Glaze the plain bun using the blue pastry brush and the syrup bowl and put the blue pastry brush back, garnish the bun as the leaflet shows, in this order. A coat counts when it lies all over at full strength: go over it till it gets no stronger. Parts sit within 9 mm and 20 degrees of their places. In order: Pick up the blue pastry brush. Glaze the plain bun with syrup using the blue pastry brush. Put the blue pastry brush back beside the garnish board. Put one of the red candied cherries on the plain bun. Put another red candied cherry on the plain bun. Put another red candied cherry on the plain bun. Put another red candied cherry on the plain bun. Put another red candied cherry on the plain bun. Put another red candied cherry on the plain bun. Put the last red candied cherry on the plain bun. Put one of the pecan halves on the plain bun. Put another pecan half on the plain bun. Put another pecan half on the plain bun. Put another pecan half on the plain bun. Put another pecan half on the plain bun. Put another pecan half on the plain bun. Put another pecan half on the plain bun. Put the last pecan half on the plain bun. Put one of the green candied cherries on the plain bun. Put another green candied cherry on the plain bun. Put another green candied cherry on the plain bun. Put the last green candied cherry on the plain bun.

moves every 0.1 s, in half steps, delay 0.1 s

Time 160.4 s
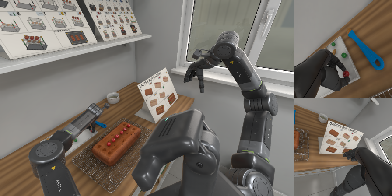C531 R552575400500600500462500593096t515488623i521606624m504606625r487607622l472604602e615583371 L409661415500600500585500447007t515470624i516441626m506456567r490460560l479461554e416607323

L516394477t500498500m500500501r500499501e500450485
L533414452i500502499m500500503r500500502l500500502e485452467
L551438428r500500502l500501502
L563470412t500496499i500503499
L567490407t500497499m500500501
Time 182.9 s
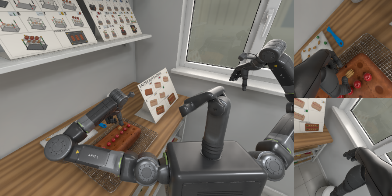C531 R620585424500600500496500600096t515488623i521606624m504606625r487607622l472604602e670592377 L454641406519597486577477441016t517475606i517432607m506456574r490459564l478460558e418614340

L400486521506472508500
L393498523504470510500r500500501l500501501
L394504524504470510500r500500501
L394510524504470510500
L397518524503472511500
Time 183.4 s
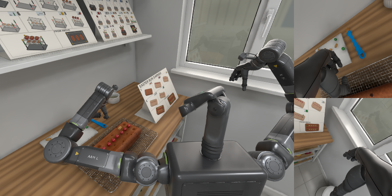C531 R620585424500600500496500600096t515488623i521606624m504606625r487607622l472604602e670592377 L429637413515599493591484461016t517475606i517432607m506456574r490460566l478461560e418616339

L398526523503472511500
L401538523503472511500e503498506
L404548523503474511500
L410552523503474511500
L411558521501474510500
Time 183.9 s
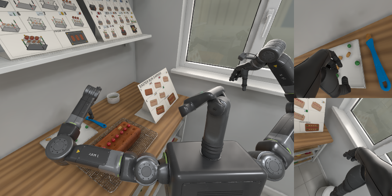C531 R620585424500600500496500600096t515488623i521606624m504606625r487607622l472604602e670593377 L402645419508600498598492485016t517475606i517432607m506456574r490460566l478461560e418617340

L417560521501476510500
L421564520501478510500
L441560514503484508500
L469546509503490506500
L490530501
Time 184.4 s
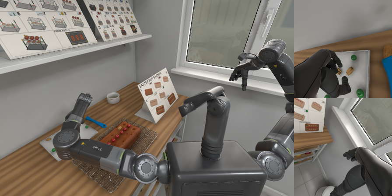C531 R620585424500600500496500600096t515488623i521606624m504606625r487607622l472604602e670593377 L380663425501600499600499506016t517475606i517432607m506456574r490460566l478461560e419617348

hold
L501500499
hold
hold
L501498499
